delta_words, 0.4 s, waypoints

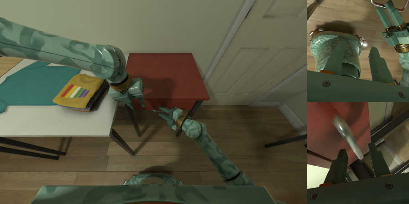R 48 523 299, -69 32 65, 0 89 -45, 36. L -66 358 236, 25 97 0, 97 -25 1, 40. Base. Head 0 55. Camera 1226, 0 82 57, 100 0 0

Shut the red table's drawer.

R right 40 up 20 near 40 tipaway 0 L down 1 away 1 B499500500 E499501
